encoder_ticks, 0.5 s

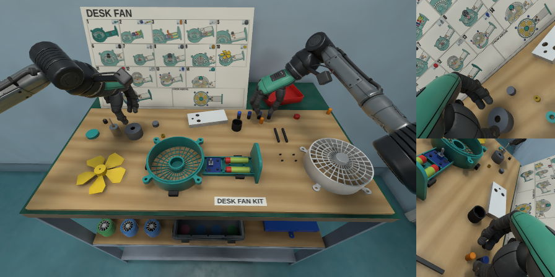R joints 75 24 -46 44 87 -89 -78, 627 -185 68, 0 -1 -100, 1 100 -1, 24, tips 15 27 125, 24 66 126, 6 66 125, -10 40 66, -22 39 60. L joints 64 60 -54 111 54 -71 39, 551 228 118, -1 0 -100, -99 12 1, 34, tips 15 -22 125, 24 -71 126, 6 -71 125, -10 -40 66, -22 -39 60. Torso joints 223. Base. Head 0 40. Camera 149 0 470, 66 0 -75, 0 -100 0
2903,2321,1527,2551,3035,1036,1159,24,15,27,125,24,66,126,6,66,125,-10,40,66,-22,39,60,2778,2735,1434,3315,2665,1238,2494,34,15,-22,125,24,-71,126,6,-71,125,-10,-40,66,-22,-39,60,223,0,0,2048,2050,2503

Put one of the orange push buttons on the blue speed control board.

2903,2320,1526,2548,3035,1037,1158,24,15,27,125,24,66,126,6,66,124,-10,40,66,-21,39,59,2788,2774,1440,3227,2742,1303,2371,34,15,-22,125,24,-71,126,6,-71,125,-10,-40,66,-21,-39,60,223,0,0,2048,2050,2503
